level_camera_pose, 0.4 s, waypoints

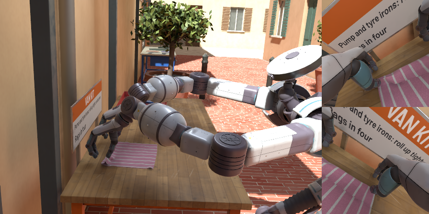R -225 561 1525, -7 100 0, -100 -7 0, 29, tips 21 33 153, 30 83 154, 6 83 154. L -227 559 1293, -8 100 -1, 100 8 -1, 32, tips 21 -32 153, 30 -85 154, 6 -85 154. Base. Camera 1459, 1 26 97, 100 -4 0
R444640631493600500400493500029t500500500i500500500m500500500 L443640573492600499600508499032t500500500i500500500m500500500 B500500500

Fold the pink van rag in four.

R448635631495600500400495500038t500496500i500504500m500504500 L447635573494600499600506499042t501504500i500496500m500496500
